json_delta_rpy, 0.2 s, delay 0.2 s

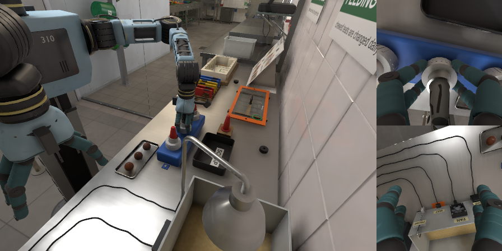R 508 -141 243, 0 0 -100, 0 100 0, 112, tips 19 -66 131, 19 66 131, -19 66 131, -19 -66 131. L 443 294 75, 0 0 -100, 45 -90 0, 33, tips 19 25 130, 19 -25 131, -19 -27 131, -19 28 131. Camera 797 -176 515, -47 65 -60, 79 61 5

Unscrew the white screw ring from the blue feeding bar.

{"right": {"position": {"x": -0.2, "y": 0.3, "z": 0.1}}, "left": {"position": {"x": -0.5, "y": -0.7, "z": -1.0}, "rotation": {"roll": 0.0, "pitch": 0.0, "yaw": -1.0}, "grip": 0.27, "thumb": {"thumb_x": 0.7, "thumb_y": 21.7, "thumb_z": 7.5}, "index": {"index_x": 0.0, "index_y": -34.1, "index_z": 15.8}, "middle": {"middle_x": 0.0, "middle_y": -35.5, "middle_z": 15.7}, "ring": {"ring_x": 0.0, "ring_y": 36.4, "ring_z": 14.6}}}
